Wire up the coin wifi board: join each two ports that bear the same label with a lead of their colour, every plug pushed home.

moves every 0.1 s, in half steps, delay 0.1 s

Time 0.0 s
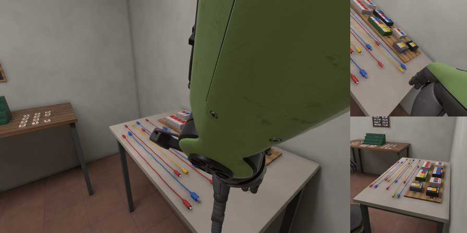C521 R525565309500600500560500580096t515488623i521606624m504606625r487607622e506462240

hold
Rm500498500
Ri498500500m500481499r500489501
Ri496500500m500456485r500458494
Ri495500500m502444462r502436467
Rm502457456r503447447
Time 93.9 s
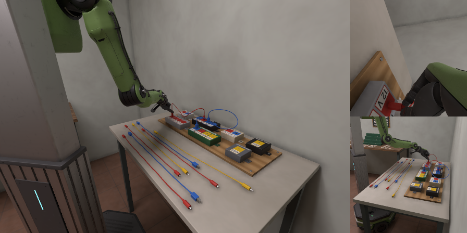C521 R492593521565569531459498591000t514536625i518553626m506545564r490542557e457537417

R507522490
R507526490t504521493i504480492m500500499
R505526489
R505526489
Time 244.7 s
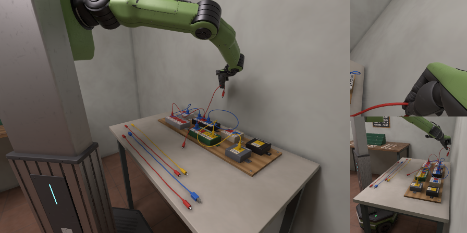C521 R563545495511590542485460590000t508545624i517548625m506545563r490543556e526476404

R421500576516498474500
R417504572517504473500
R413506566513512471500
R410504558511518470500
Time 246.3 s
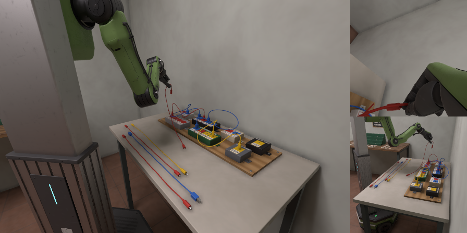C521 R484552529555581519471497596000t508545624i517548625m506545563r490543556e463543432

R422538517467480509500
R428540513467480509500
R431544511467480509500
R437546509466482511500
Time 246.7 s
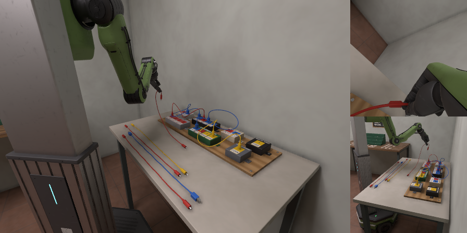C521 R470560531549587507459516590000t508545624i517548625m506545563r490543556e453543441

R442546507467482509500
R445546506467482509500
R448548503467482509500
R453548501467484509500
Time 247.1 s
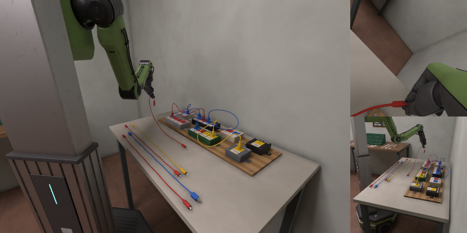C521 R458570532543590491446533578000t508545624i517548625m506545563r490543556e445540450

R461550498466484507500
R466550498466484507500
R470550498467482505500
R477550498467482505500
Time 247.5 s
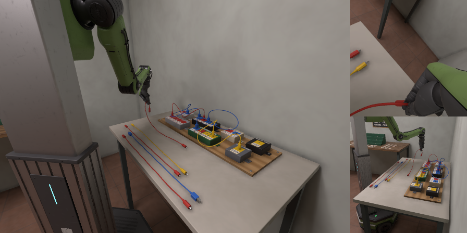C521 R450581531541587474436548560000t508545624i518548625m506545563r490543556e442535459

R483550499468482503500
R488548497472482503500
R492544490486486502500
R494542480497490501500
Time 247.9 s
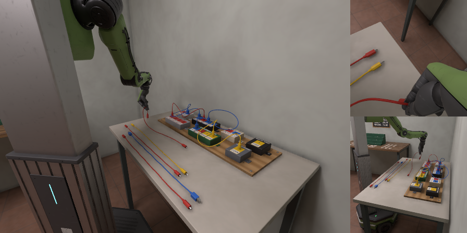C521 R447592530544581461428558539000t508545624i518548625m506545563r490543556e442526471

R495540472504492502500
R496538470506492501500
R498536466506492501500
R499534464508490501500
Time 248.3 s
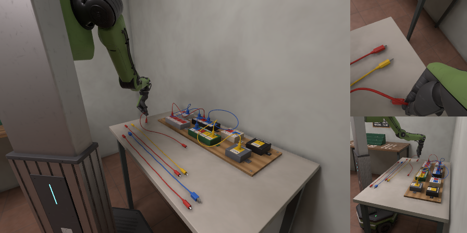C521 R447601523545583467425556536000t508545624i518548625m506545563r490543556e441532464

R500528461509490500500
R499524458509492500500
R501522454509494500500
R500520456509494500500
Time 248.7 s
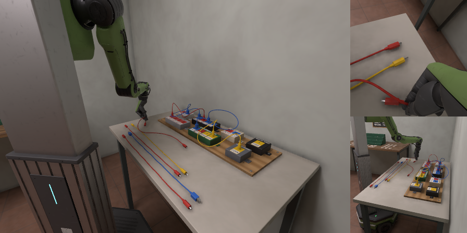C521 R447606515547585475423553535000t508545624i518548625m506545563r490543556e439539452

R501512474
R500504491
R502500501500500500500
hold
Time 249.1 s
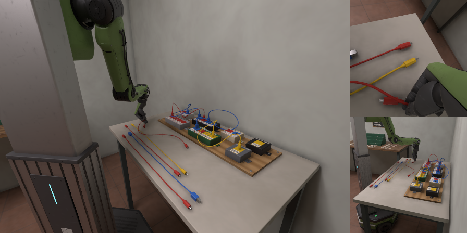C521 R447608512547585478422552535000t508545624i518548625m506545563r490543556e439541447

R500500500
hold
hold
hold
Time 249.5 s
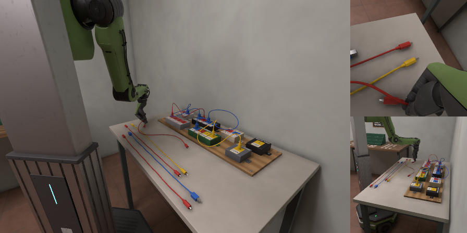C521 R447608512547585478422552535000t508545624i518548625m506545563r490543556e439541447

Rt507508498i501493497m500499501r500500501
Rt507494501i499507501m500501503r500499505
Rt507481501i498522502m500497507r500497507
Rt507478500i498524501m500499507r500499506
Rt505481499i498522499m500500506r500499506
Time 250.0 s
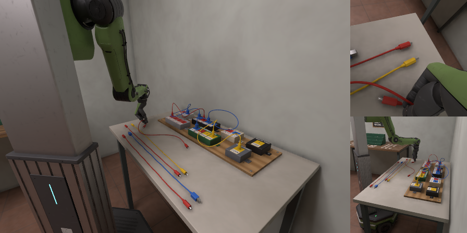C521 R447608512547585478422552535007t514531625i516563627m506543569r490541562e439541447

Rt501491499i499509498m500500502
Ri499502500m500500502
Rm500500502
Rt500501500m500500502
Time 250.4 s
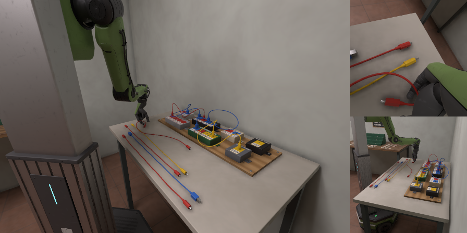C521 R447608512547585478422552535021t516522624i515572625m506544572r490540566e439541447

Rm500500502
hold
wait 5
R500494500
R500486500
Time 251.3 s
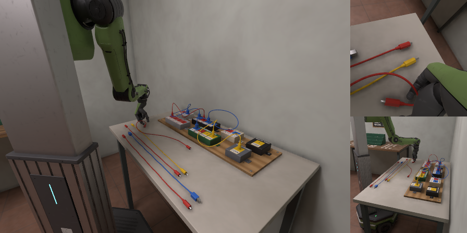C521 R447607512547585478422552535020t516523624i515572626m506543574r490540566e439541447

R500476500
R500466500
R500456500
R500448500499500502500
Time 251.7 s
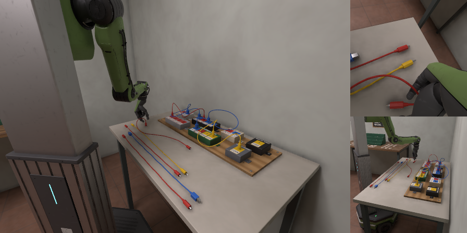C521 R447600512547585478422552535020t516523624i515572626m506543574r490540566e438541446

R500460500
R500482500
hold
hold
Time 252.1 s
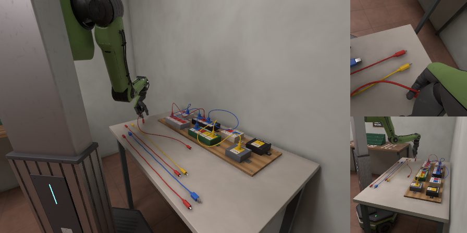C521 R447595512547586478422552535020t516523624i515572626m506543574r490540566e438541446

hold
hold
hold
R502500501
hold
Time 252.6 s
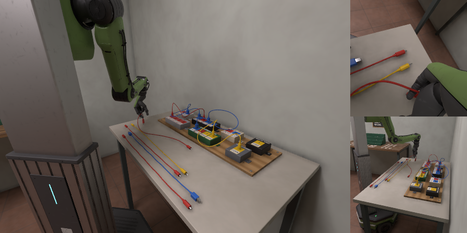C521 R447595512547586478422552535020t516523624i515572626m506543574r490540566e438541446

hold
hold
R501504494500500500500t499494501i500506500
R501506487t499485501i500514500
R504508482498500499500t499478500i500521500
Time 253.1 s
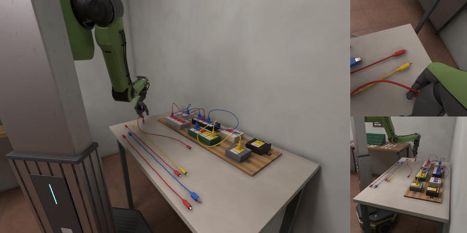C521 R447595511547585478422552535021t516522624i515572626m506543574r490540566e438541446

R505506480t500480500i500519500
R505508478
R504510477498500499500
R504510477
